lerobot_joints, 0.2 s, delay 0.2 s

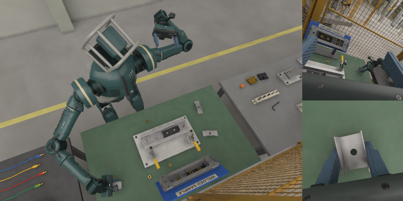R joints 48 60 -52 81 -92 70 -46, 524 -358 862, 22 35 -91, 84 -54 -1, 39. L joints 44 77 66 139 -57 94 61, 171 273 1361, 88 -47 -7, -43 -85 31, 110. Torso joints 402. Base. Camera 655 -239 2067, -34 30 -89, 61 79 3
{"right_j1.pos": 47.8, "right_j2.pos": 59.7, "right_j3.pos": -51.5, "right_j4.pos": 81.0, "right_j5.pos": -92.0, "right_j6.pos": 70.1, "right_j7.pos": -45.9, "right_grip.pos": 36, "left_j1.pos": 44.0, "left_j2.pos": 77.0, "left_j3.pos": 66.3, "left_j4.pos": 138.8, "left_j5.pos": -56.9, "left_j6.pos": 93.6, "left_j7.pos": 61.3, "left_grip.pos": 100, "t1.pos": 401.9, "forward.pos": 0.0, "left.pos": 0.0, "turn_left.pos": 0.0}

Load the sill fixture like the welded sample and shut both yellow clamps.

{"right_j1.pos": 48.4, "right_j2.pos": 61.9, "right_j3.pos": -53.4, "right_j4.pos": 105.0, "right_j5.pos": -106.2, "right_j6.pos": 70.4, "right_j7.pos": -4.7, "right_grip.pos": 27, "left_j1.pos": 44.0, "left_j2.pos": 76.9, "left_j3.pos": 66.3, "left_j4.pos": 138.8, "left_j5.pos": -56.9, "left_j6.pos": 93.6, "left_j7.pos": 61.3, "left_grip.pos": 100, "t1.pos": 401.9, "forward.pos": -0.2, "left.pos": 0.2, "turn_left.pos": 0.0}
